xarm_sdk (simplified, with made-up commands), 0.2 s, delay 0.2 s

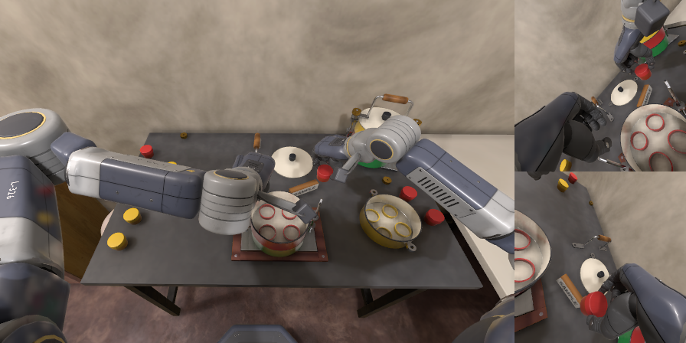R 527 -187 923, 12 -13 -98, 76 65 0, 22, tips 15 20 124, 14 71 125, 6 45 63, -10 41 57, -22 41 52. L 421 -8 986, 23 1 -97, -93 29 -21, 20, tips 15 -29 124, 21 -64 126, 4 -64 126, -12 -65 121, -27 -67 109. Base. Head 0 50. Camera 111 0 1414, 64 0 -77, 0 -100 0
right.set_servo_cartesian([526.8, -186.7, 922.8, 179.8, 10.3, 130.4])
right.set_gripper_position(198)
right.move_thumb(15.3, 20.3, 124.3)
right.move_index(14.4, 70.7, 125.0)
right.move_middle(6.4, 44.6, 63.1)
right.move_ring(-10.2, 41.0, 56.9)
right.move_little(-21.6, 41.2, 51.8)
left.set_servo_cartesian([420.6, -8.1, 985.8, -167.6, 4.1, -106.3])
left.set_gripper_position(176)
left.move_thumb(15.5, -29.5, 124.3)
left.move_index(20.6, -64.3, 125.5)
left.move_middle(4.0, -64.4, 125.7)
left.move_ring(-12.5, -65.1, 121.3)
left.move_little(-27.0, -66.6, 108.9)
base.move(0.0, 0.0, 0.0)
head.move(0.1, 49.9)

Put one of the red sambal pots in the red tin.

right.set_servo_cartesian([478.0, -133.3, 961.2, 180.2, 9.9, 134.7])
right.set_gripper_position(62)
right.move_thumb(16.2, 35.1, 121.3)
right.move_index(16.5, 56.5, 121.4)
right.move_middle(6.5, 44.8, 62.7)
right.move_ring(-10.2, 43.0, 55.9)
right.move_little(-21.6, 42.2, 50.8)
left.set_servo_cartesian([494.4, 57.2, 975.7, -170.0, 6.4, -104.1])
left.set_gripper_position(173)
left.move_thumb(16.1, -29.9, 123.5)
left.move_middle(3.7, -63.6, 124.9)
left.move_ring(-12.4, -65.1, 121.3)
left.move_little(-27.1, -66.7, 109.0)
base.move(-0.2, -0.1, 0.0)
head.move(0.0, 49.9)
